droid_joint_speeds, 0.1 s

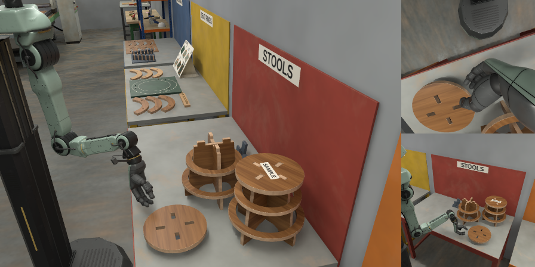R joints 25 -2 110 -10 -85 -157, 485 -271 98, 58 -67 -47, -31 35 -88, 36, tips 19 29 149, 31 84 150, 8 83 150, -13 48 80. Torso joints 788. Base. Camera 636 -1380 976, 6 88 -46, 100 -7 -2

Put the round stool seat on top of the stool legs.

[0.00, -0.01, -0.25, -0.02, 0.32, 0.14, 0.69, 0.000, 0.000, 0.000, 0.000, 0.000, 0.000, 0.000, 0.000, 0.000, 0.000, 0.000, 0.000, 0.000, 0.000, 0.000, 0.00]
